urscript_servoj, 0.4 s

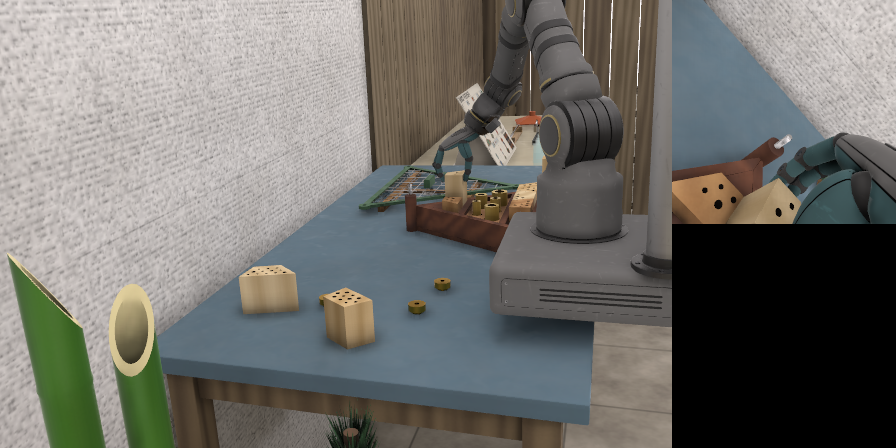R joints 57 30 -10 102 58 47 -107, 336 -367 124, 0 -1 -100, 100 0 0, 33, tips 13 15 105, 20 61 106, 5 62 105. Torso joints 583. Base. Camera 19 1157 491, 36 -89 -28, -93 -35 -8
servoj([1.0016, 0.5283, -0.1763, 1.7805, 1.0124, 0.8164, -1.8663])
rq_move(149)
set_thumb([0.013, 0.015, 0.105])
set_index([0.020, 0.061, 0.106])
set_middle([0.005, 0.062, 0.105])
set_torso([0.583])
set_base([0.000, 0.000, 0.0000])

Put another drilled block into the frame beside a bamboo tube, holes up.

servoj([1.0112, 0.5541, -0.1646, 1.7836, 1.0352, 0.7984, -1.8988])
rq_move(196)
set_thumb([0.015, 0.037, 0.099])
set_index([0.019, 0.051, 0.103])
set_middle([0.005, 0.051, 0.102])
